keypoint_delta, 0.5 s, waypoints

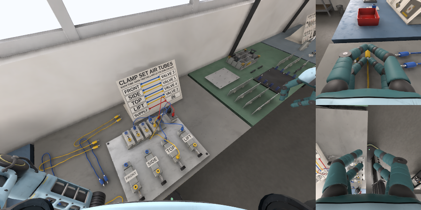R 538 378 324, -12 99 -8, 58 0 -82, 25, tips 19 -20 131, 19 21 131, -19 20 131, -19 -21 131. L -412 696 -110, -79 43 -44, -48 0 88, 0, tips 19 5 133, 19 -8 133, -19 -10 134, -19 7 133. Base. Head -1 52. Camera 732, 0 79 62, 100 0 0

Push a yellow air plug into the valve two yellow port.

R501500499503501497498501504i500500500r500500500 L501481499497499504501499496t500482491i500524487m500525486r500476487 B500500500
